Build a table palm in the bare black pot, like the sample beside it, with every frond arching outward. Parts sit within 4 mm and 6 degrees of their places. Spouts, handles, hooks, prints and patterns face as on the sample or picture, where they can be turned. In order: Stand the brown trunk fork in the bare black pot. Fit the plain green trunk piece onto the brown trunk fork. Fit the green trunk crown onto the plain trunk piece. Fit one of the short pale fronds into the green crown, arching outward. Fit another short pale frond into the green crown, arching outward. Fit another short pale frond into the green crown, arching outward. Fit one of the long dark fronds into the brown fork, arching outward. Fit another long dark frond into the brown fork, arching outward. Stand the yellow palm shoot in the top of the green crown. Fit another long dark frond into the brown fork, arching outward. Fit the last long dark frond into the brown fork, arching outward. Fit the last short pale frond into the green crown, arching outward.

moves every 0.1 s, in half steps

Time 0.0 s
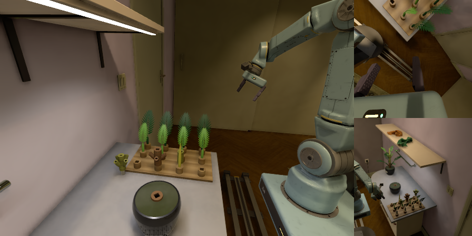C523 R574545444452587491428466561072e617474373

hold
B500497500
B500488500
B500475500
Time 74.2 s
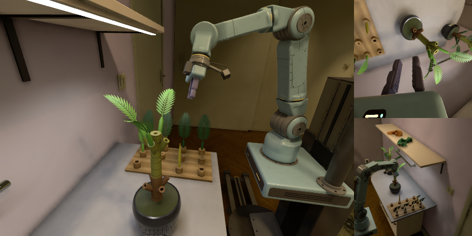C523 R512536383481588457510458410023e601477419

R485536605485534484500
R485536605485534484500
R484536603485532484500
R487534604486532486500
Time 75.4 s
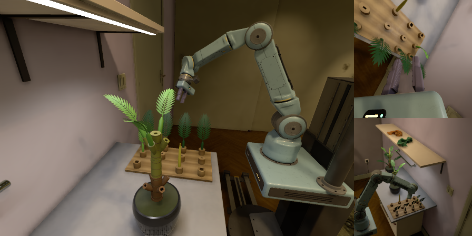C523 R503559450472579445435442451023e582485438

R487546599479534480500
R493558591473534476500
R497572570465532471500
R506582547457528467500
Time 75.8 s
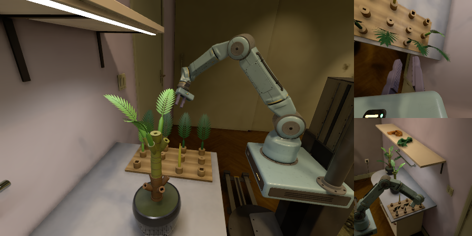C523 R502573468472571435415450482023e570496451

R510588520454520464500
R517590493451514463500
R521592472449510462500
R524590458448506465500
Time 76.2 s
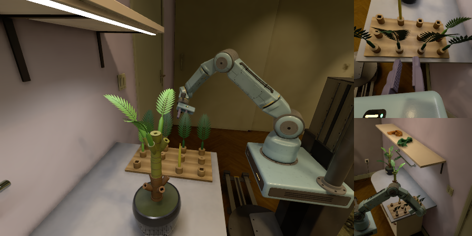C523 R505592466481549415404473506023e559511464

R524588452449504468500
R522582453450504470500
R519564460458504476500
R514548471469502482500
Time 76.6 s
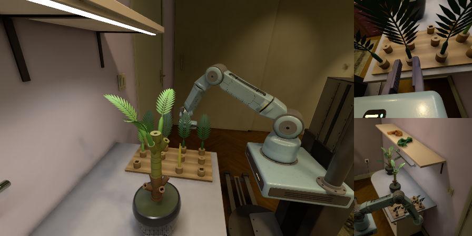C523 R510608456485521403401497514023e552529474

R509526484483500489500
R504512494
hold
hold
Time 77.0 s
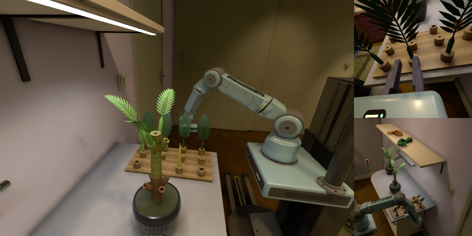C523 R511611455486517402401501514023e551534476

R499504486e490500485
R497510471
R495516459
R496516457
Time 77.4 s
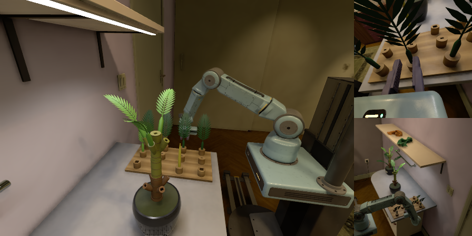C523 R510613448486517402401501514023e548534472

R497514460
R498512468
R500508478
R500506485
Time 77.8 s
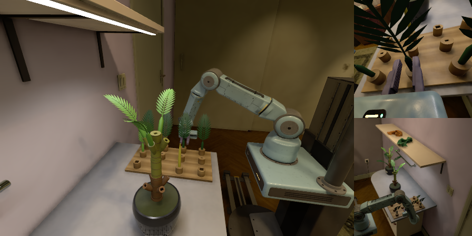C523 R510615442486517402401501514023e546534468

R502502493
hold
hold
R500500500
R500500500500500500477
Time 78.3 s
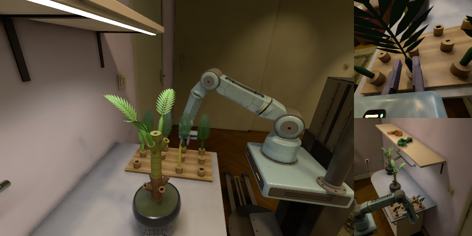C523 R510615442486517402401501514023e545534467

hold
hold
hold
hold
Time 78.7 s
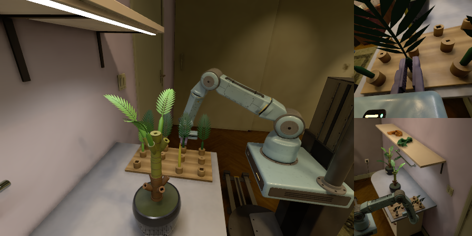C523 R510615442486517402401501514011e545534467

hold
R500498500
R500486500
R500470500
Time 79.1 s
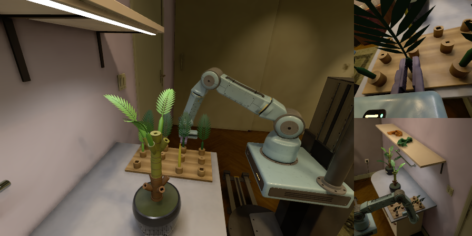C523 R510613442486517402401501514011e546533467

R499454503
R498442507503500503500
R498428522510502509500
R495418536519502516500
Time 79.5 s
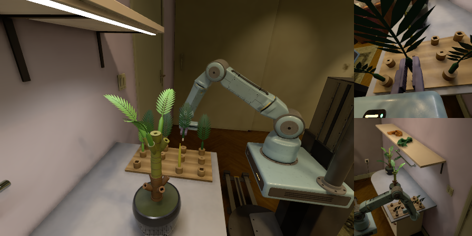C523 R509600445484521404401496515011e551523465

R493410543523502521500
R491404544524502523500
R493402537522502524500
R492400523518500525500e550436470
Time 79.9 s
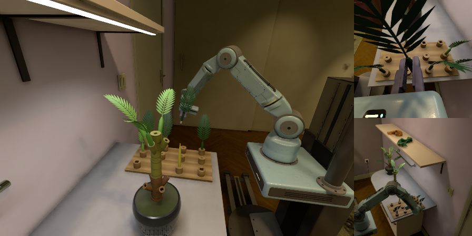C523 R508579453478535409404476514011e562507462

R493402488508500527500
R492412452497498525500
R495434420486498520500
R498458402478496515500
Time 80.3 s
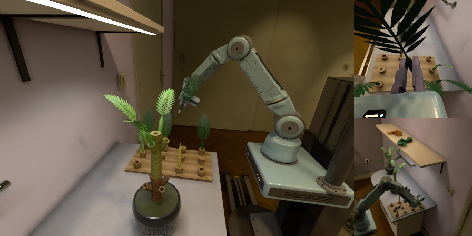C523 R506562441474527407409461514011e570496454

R499476393472494511500
R500484390469494510500
R500488390469494508500
R502488390470494505500
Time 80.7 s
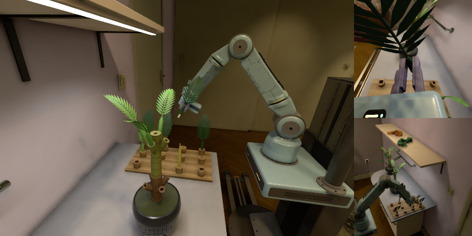C523 R506559418477504403411459519011e569496448

R500488390471494507500
R502488390471494507500
R501492392470496505500e469518465
R502496394469500503500e465522460
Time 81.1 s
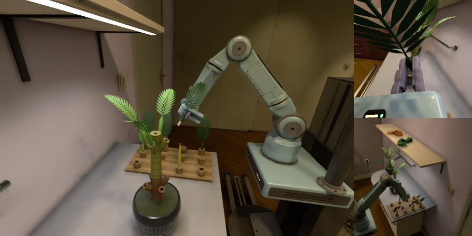C523 R507557394481481404412460526011e564498442

R499502393468508502500
R496510396470516499500
R496520401469526497500
R494530403469534493500
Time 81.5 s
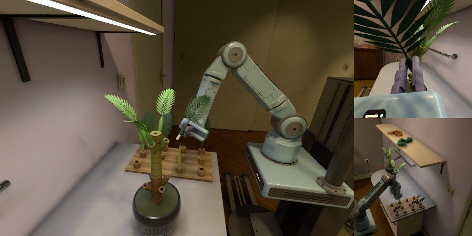C523 R506559372467459415417469547011e555505432

R493538406469542486500
R494544414470548484500
R494548425474548482500
R494548436476544482500
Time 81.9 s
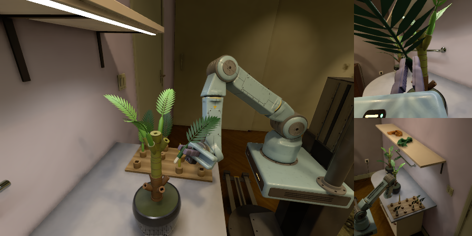C523 R505569354437450441436490576011e544518419

R496536452482534486500
R498526468487524490500
R499512487493512494500
R500504496
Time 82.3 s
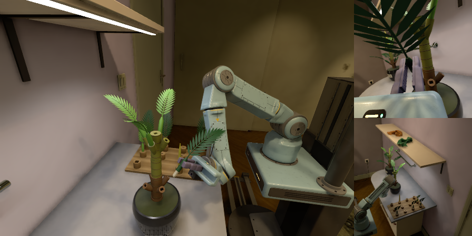C523 R504573348426450455448501585011e540527410

hold
hold
R495506515
R490514530
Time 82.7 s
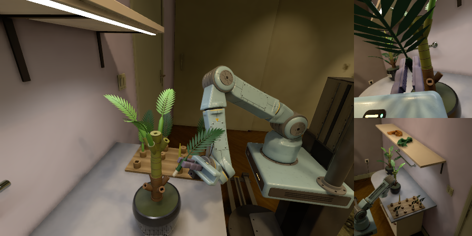C523 R504574350426450455447501585011e540527411

R486520540
R485520538
R485520523
R485520506
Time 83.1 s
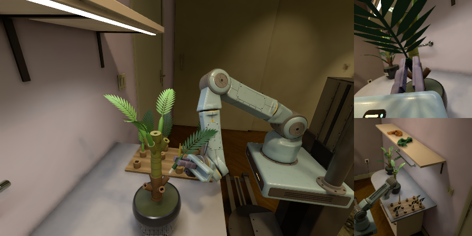C523 R501578356426450455447501585011e537530416

R488516496
R491512495
R493510494502500499500
R493508494
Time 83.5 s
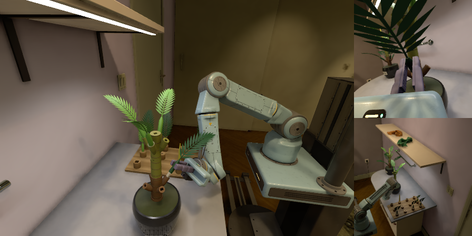C523 R499581355426451454447500585011e536533415

R495506498
hold
hold
hold
R495504498
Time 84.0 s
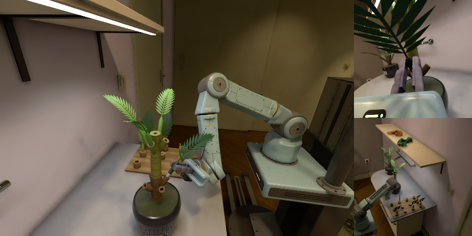C523 R498582355426451454447501585011e536534414

R491510495
R489514494499500498500
R489512494
R492508497
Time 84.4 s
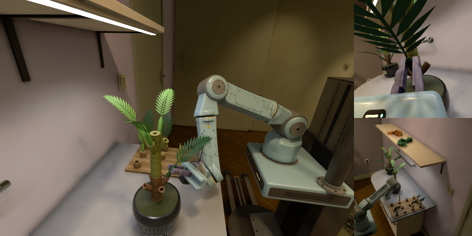C523 R496584354426451455447501585011e535536413

hold
hold
R498502501
R500500500500500500500
hold
R500500500
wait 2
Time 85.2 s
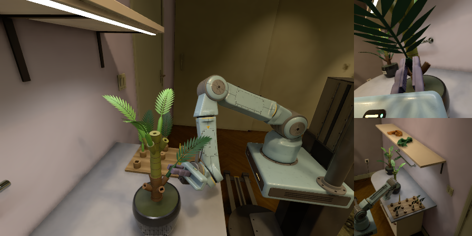C523 R496584354426451454447501585011e535536413

R500500500498500501512
hold
hold
hold
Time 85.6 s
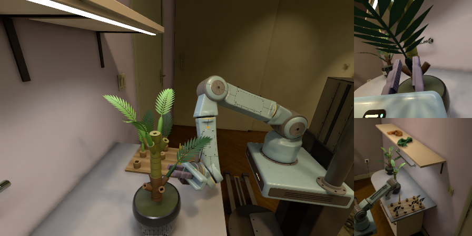C523 R496584354426450455447502585023e535536414

R503502503
R506504509
R515508518
R529512525e488520541
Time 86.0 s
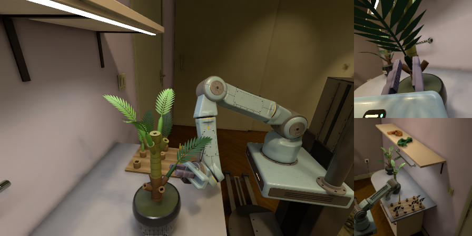C523 R499585356426450455447502585023e535537415

R541510533506496493500e494506552
R547504544516486485500
R549490543524476480500
R538480541528472474500
